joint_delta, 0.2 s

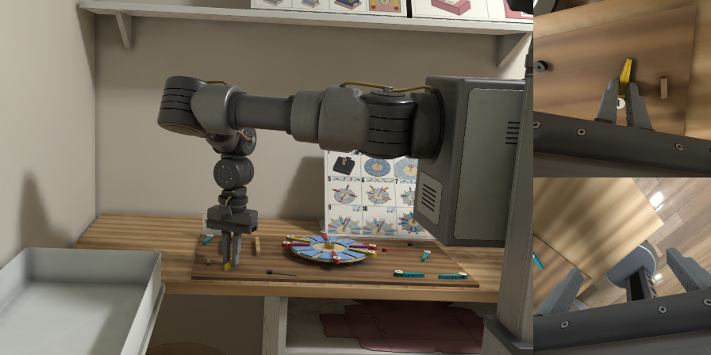R joints 134 43 -118 132 -72 26 -154, 403 -284 258, 0 0 -100, -50 -87 0, 110. L joints 97 71 -117 104 -69 -3 98, 419 509 27, 0 0 -100, 41 91 0, 12. Torso joints 707. Camera -963 526 488, 98 -6 -19, -6 -100 5

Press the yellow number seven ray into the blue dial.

L500500500500500500500496
